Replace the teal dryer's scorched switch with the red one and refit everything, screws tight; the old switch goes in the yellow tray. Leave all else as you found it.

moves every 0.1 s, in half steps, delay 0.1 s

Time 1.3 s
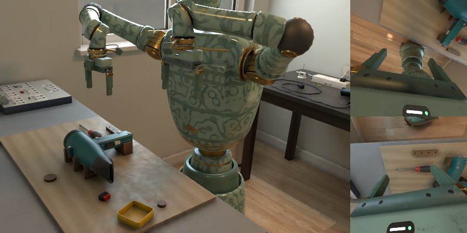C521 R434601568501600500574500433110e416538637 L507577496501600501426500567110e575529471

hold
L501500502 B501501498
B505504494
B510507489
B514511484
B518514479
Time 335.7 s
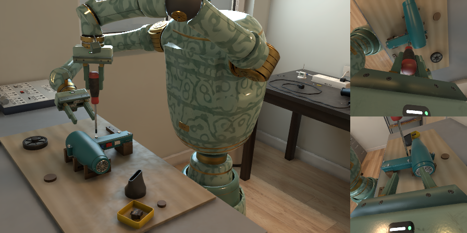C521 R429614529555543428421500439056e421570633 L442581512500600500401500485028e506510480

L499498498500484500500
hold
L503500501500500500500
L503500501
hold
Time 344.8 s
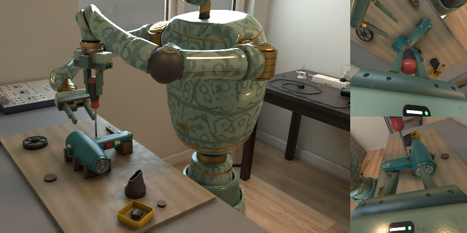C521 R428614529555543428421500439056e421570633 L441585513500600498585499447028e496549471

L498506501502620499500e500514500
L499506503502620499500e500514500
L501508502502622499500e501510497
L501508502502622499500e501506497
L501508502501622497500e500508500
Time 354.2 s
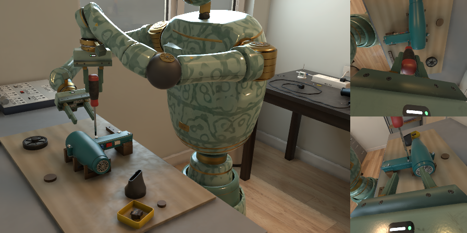C521 R428614528555543428421500439056e421570633 L441584514500600500404500471028e495554473

L503498496501388502500
L502498499501388502500
L502498499501390502500
L502498499501390502500
L502498499501390502500
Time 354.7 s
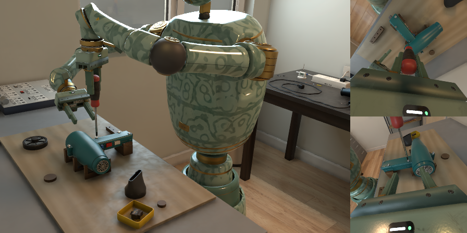C521 R428614528555543428421500439056e421570633 L441584513500600500477500403028e497543470

L503498498500388500500
L503498498500388500500
L503496501501388502500
L503498501501388502500
L503498501500388500500
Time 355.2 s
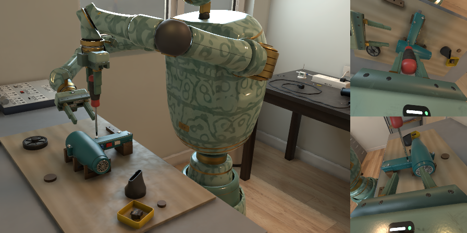C521 R428614528555543428421500439056e421570633 L442584513500600500573500432028e500532470

L503498501500390500500
L503498501501390502500
L503498501501388502500
L504498503501388502500
L502498503501388502500
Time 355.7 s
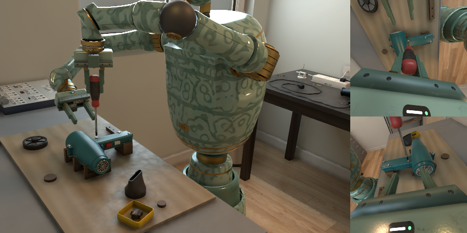C521 R429614528555543428421500439056e421570633 L442584512500600500596500529028e503521473

L501498502500388500500e502484512
L501498502502390499500e500496504
L501500502503388501500e499498503
L501500502501390502500e500500500
L501498502500390500500e498502501
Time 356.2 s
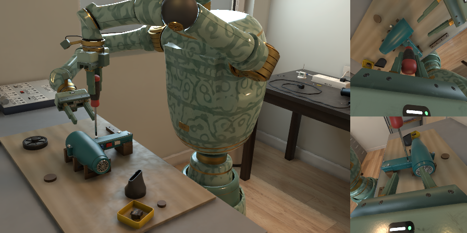C521 R429614528555543428421500439056e421570633 L442584513500600500523500597028e504516476

L501498502501388502500e498500501
L500500500501388502500e500500500
L500500500501388502500e500500500
L500498500503388501500e498500501
L500498500501388502500e501502497
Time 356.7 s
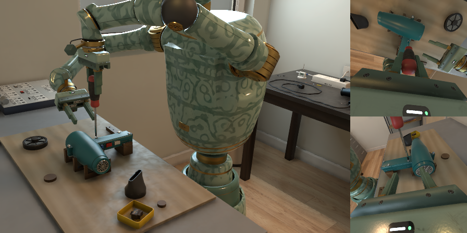C521 R428614528555543428421500439056e421570633 L442585513500600500427500569028e503516477

L500498500501388502500
L500500500501388502500
L500498500500394500500
L501504502500428500500
L500510500501462502500
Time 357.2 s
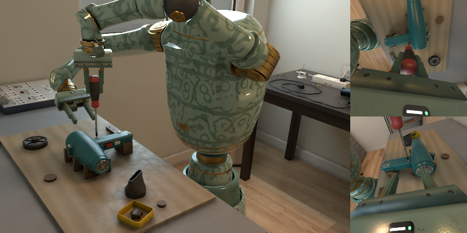C521 R429614528555543428421500439056e421570633 L442585513500600500403500476028e504512481

L502510499500486500500
L502504499500496500500
hold
hold
L503504501499552498500
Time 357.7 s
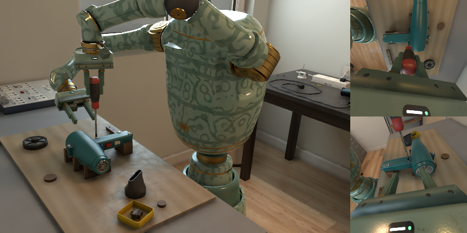C521 R429614529555543428421500439056e421570633 L442586513500600500406500465028e505511482

L503506501499600498500
L502506499499620498500
L502506499501622497500
L502506499499622498500
L502506499500622500500
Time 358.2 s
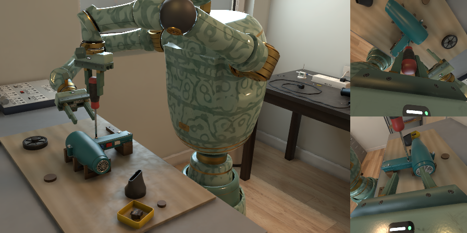C521 R429614528555543428421500439056e421570633 L442586513500600499415500553028e503519476

L502506499502622499500
L502506499501620497500
L500508500502620499500
L502508499502622499500
L500508500502622499500
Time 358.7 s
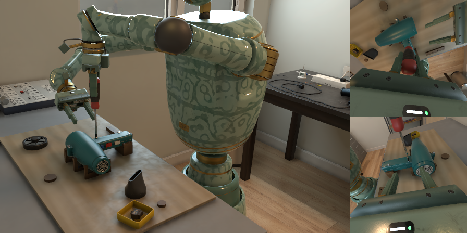C521 R429614528555543428421500439056e421570633 L442586513500600499510501600028e500531470

L500508500502624499500
L500508500502622499500
L500508500502622499500
L500508500502622499500
L498508501501622497500e491558505
